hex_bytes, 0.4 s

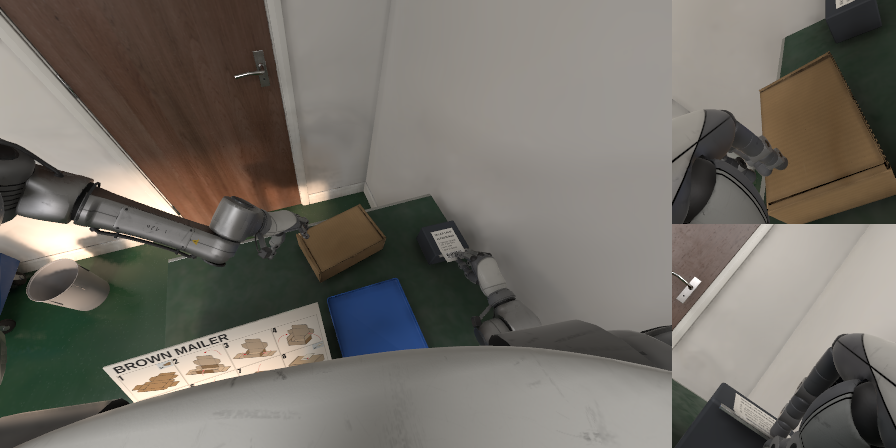R 383 748 352, -18 69 70, -17 -72 67, 0, tips 17 43 134, 18 59 135, 7 48 70, -11 45 61. L -132 667 356, -6 100 -7, -71 -9 -70, 104, tips 9 10 133, 25 -108 136, 7 -112 136, -12 -113 131. Base. Head -9 57. Camera 832, 0 84 54, 100 0 0

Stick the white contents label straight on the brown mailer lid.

7FA96B74C800800800FFF7F37F780780080080080180E7F58008137F58115768586AC861A1D43D8227458087FC89C8077FF8B28008008B3800800800800800800
